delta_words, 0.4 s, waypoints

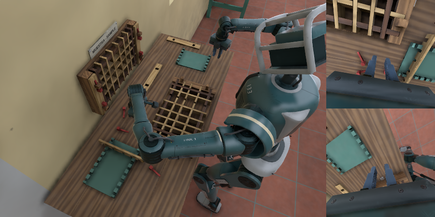R 333 867 1027, 0 100 0, 79 0 -62, 22. L -107 923 606, 0 100 0, -40 0 -92, 23. Base. Camera 1039, 1 81 59, 100 -1 0

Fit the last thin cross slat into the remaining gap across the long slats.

R right 0 L left 134 down 14 near 105 cw 1 B500500500
